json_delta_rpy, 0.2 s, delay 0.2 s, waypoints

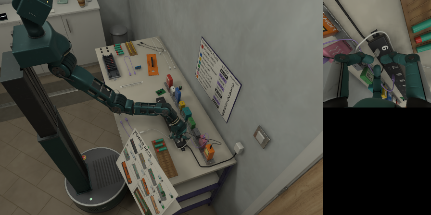R 605 -283 86, 21 -2 -98, -48 87 -12, 18, tips 0 -18 136, 15 9 136, -15 9 137. Base. Camera 204 -963 1298, 23 59 -77, 94 -35 1

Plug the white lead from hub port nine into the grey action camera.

{"arm": {"position": {"x": -9.0, "y": 1.5, "z": 42.0}, "rotation": {"roll": 0.1, "pitch": 0.1, "yaw": 0.0}, "grip": 0.13, "thumb": {"thumb_x": 0.0, "thumb_y": 0.3, "thumb_z": 0.0}, "index": {"index_x": -0.2, "index_y": 0.0, "index_z": 0.1}, "middle": {"middle_x": 0.2, "middle_y": 0.0, "middle_z": 0.0}}}
